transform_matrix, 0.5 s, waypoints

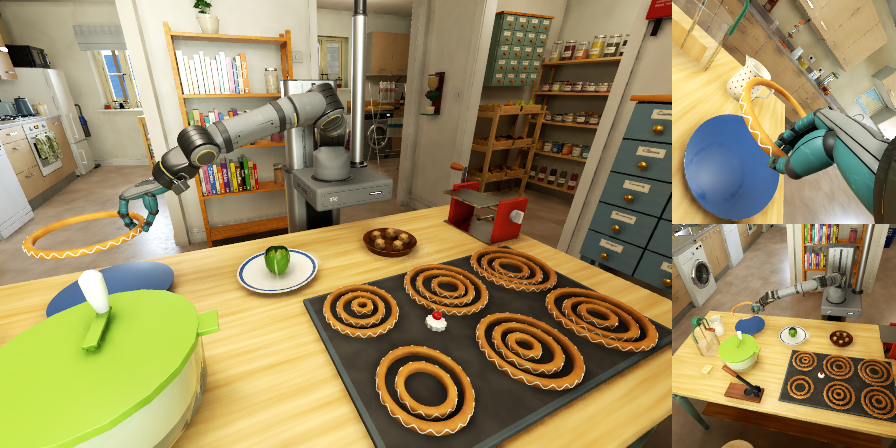R 335 -553 170, -6 -22 -97, -25 -94 23, 9, tips 13 29 104, 18 50 105, 4 51 106. Base. Camera 1024 -396 433, -84 36 -41, 39 92 -1
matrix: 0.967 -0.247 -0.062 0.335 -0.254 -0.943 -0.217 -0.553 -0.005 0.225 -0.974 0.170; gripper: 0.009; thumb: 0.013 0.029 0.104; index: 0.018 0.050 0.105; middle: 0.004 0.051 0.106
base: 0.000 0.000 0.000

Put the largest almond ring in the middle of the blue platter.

matrix: 0.966 -0.252 -0.058 0.334 -0.258 -0.941 -0.219 -0.551 0.000 0.227 -0.974 0.083; gripper: 0.000; thumb: 0.015 0.046 0.098; index: 0.017 0.037 0.100; middle: 0.004 0.044 0.102
